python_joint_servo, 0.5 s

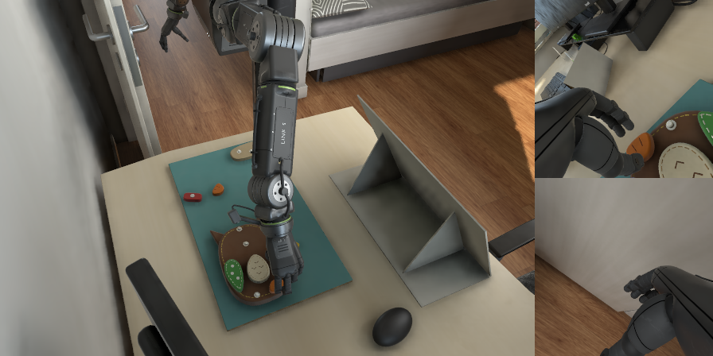R joints 82 128 -132 131 51 -31 19, 160 -427 688, -28 2 -96, 96 -1 -28, 81, tips 13 -10 103, 18 89 104, 3 90 105, -11 90 102, -24 88 86. L joints -4 114 -67 71 106 -17 67, 202 808 813, 0 0 -100, -8 -100 0, 27, tips 12 -19 105, 20 -58 106, 5 -59 106, -8 -34 56, -18 -33 50. Torso joints 613. Base. Camera 371 1176 1571, -25 -63 -74, -93 36 0
right.servo_j([1.424, 2.230, -2.302, 2.280, 0.882, -0.541, 0.327])
right.gripper.move(0.081)
right.move_thumb(0.013, -0.010, 0.103)
right.move_index(0.018, 0.089, 0.104)
right.move_middle(0.003, 0.090, 0.105)
right.move_ring(-0.011, 0.090, 0.102)
right.move_little(-0.024, 0.088, 0.086)
left.servo_j([-0.075, 1.989, -1.161, 1.243, 1.845, -0.305, 1.169])
left.gripper.move(0.027)
left.move_thumb(0.012, -0.019, 0.105)
left.move_index(0.020, -0.058, 0.106)
left.move_middle(0.005, -0.059, 0.106)
left.move_ring(-0.008, -0.034, 0.056)
left.move_little(-0.018, -0.033, 0.050)
torso.move(0.613)
base.move(0.000, 0.000, 0.000)

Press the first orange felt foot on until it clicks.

right.servo_j([1.424, 2.230, -2.301, 2.280, 0.883, -0.541, 0.327])
left.servo_j([-0.119, 1.976, -1.141, 1.246, 1.809, -0.284, 1.224])
left.gripper.move(0.006)
left.move_thumb(0.013, -0.031, 0.104)
left.move_index(0.019, -0.047, 0.105)
left.move_middle(0.005, -0.048, 0.105)
left.move_ring(-0.008, -0.034, 0.055)
left.move_little(-0.018, -0.033, 0.049)
